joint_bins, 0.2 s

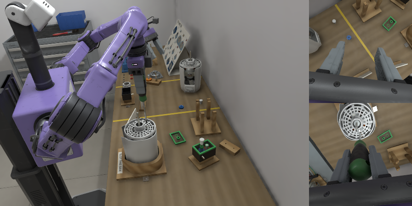R joints 150 45 70 103 88 130 -149, 386 -172 360, 1 1 -100, 36 93 1, 33. L joints 114 58 94 97 85 93 -39, 548 193 315, 34 -47 -82, -81 -58 -1, 58. Torso joints 641. Base. Camera 268 -883 763, 18 82 -55, 96 -27 -9

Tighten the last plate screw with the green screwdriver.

126 131 128 132 128 124 123 1 128 128 128 128 128 128 128 159 128 128 128 128
